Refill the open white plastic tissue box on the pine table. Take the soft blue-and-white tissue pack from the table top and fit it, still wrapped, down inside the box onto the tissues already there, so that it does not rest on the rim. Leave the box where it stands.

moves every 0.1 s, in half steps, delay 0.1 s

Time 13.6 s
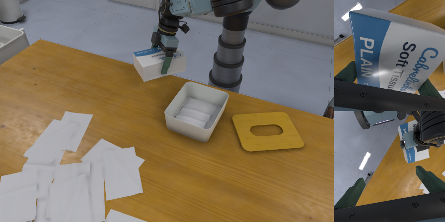C544 R472596502501600500534500406110e470552575 L489653475476596489542500409099e534566422

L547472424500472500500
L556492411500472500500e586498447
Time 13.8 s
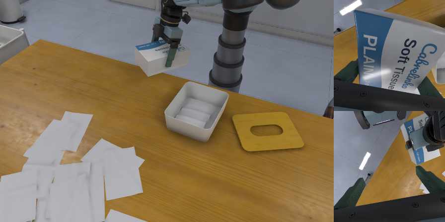C544 R472597502501600500534500406110e470552575 L492645470477596487551500414100e540562418

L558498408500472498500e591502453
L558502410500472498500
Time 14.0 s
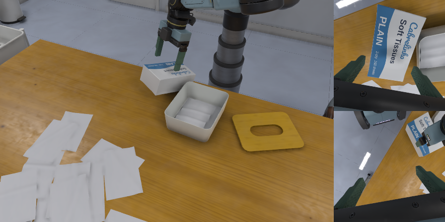C544 R472597502501600500534500406110e470552575 L498644460479596485560500420100e550562412

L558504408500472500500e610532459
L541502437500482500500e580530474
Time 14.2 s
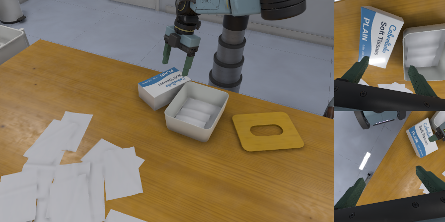C544 R472597502501600500534500406110e470552575 L505644450481597483568500427085e561563407

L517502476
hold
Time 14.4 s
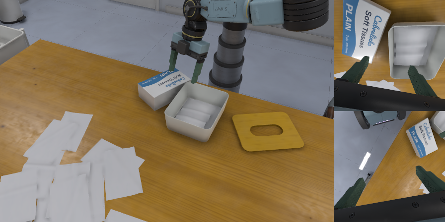C544 R472596502500600500534500406110e470552575 L510644442482597482574501433085e571567404

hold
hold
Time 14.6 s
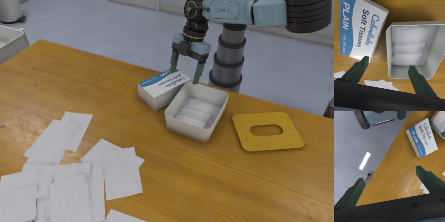C544 R472597502501600500534500406110e470552575 L510644442482597481574500433085e572567404

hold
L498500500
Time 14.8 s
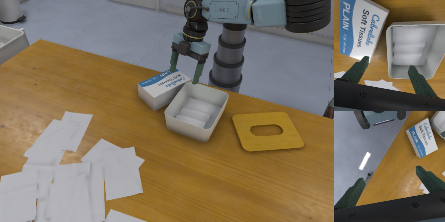C544 R472597502501600500534500406110e470552575 L510644442482597481574500433085e571567404

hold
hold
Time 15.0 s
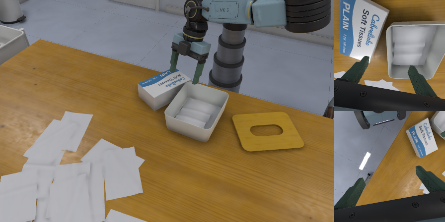C544 R472597502501600500534500406110e470552575 L510644442483597481574500433085e571567404

L479506525507506493525
L454514552512514486500
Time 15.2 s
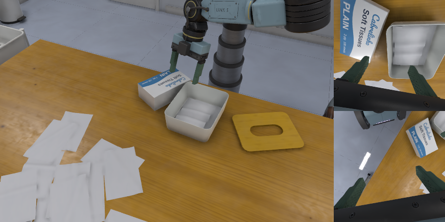C544 R472597502501600500534500406110e470552575 L510644442483597481574500433085e571567404

L439522566514516484500
L440526568516516484500
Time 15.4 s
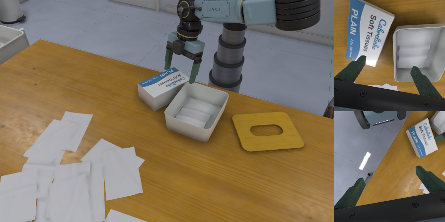C544 R472596502500600500534500406110e470552575 L505646448487598486570500429105e563566406

L454528554516516482500e425508533
L472528536514514484500e449510526
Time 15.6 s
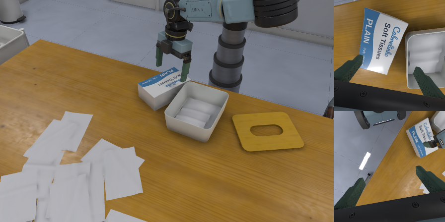C544 R472597502501600500534500406110e470552575 L498649455492599493566500425110e553567410

L488518518509508491500
hold
